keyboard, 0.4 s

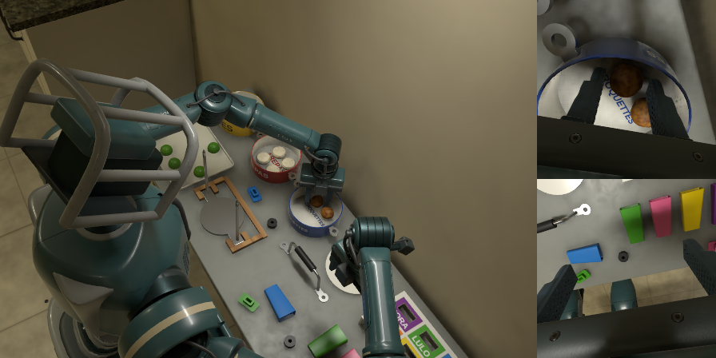R 207 968 461, 1 100 0, 50 0 -87, 110. L 183 1177 826, 0 100 0, 99 0 -14, 43. Base. Camera 1214, 3 80 60, 100 -4 0

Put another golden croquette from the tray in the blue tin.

L> a27 r54 w19 e5
